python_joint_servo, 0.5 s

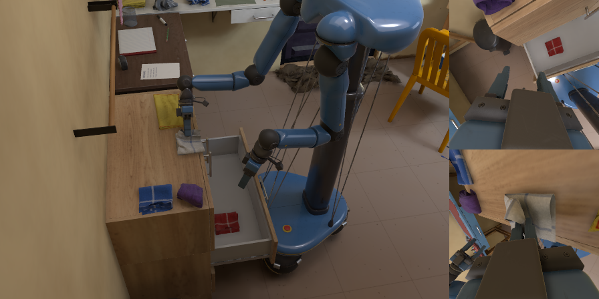R joints -3 18 80 38 -90 4, 558 -54 848, 6 62 -78, 5 -78 -62, 9. L joints 18 -20 132 6 -93 -52, 366 286 879, 35 0 -94, -54 -82 -20, 60. Torso joints 691. Base. Camera 643 1333 2124, -13 -70 -71, -98 17 1
right.servo_j([-0.050, 0.306, 1.390, 0.663, -1.573, 0.064])
right.gripper.move(0.009)
left.servo_j([0.321, -0.343, 2.307, 0.107, -1.626, -0.906])
left.gripper.move(0.060)
torso.move(0.691)
base.move(0.000, 0.000, 0.000)

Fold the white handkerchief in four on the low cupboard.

right.servo_j([-0.009, 0.306, 1.311, 0.699, -1.533, -0.019])
right.gripper.move(0.005)
